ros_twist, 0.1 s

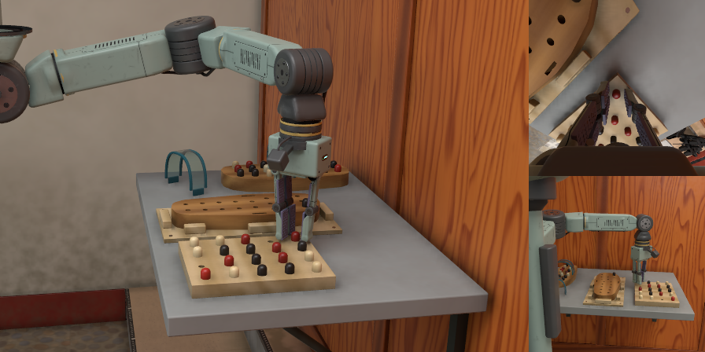R 718 -315 42, 0 0 -100, 79 -62 0, 24. Camera 483 -1427 465, 15 95 -29, 99 -15 3

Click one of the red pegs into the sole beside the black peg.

twist: {linear: {x: 0.000, y: 0.000, z: 0.000}, angular: {x: 0.00, y: 0.00, z: 0.00}}
gripper: {position: 0.000}
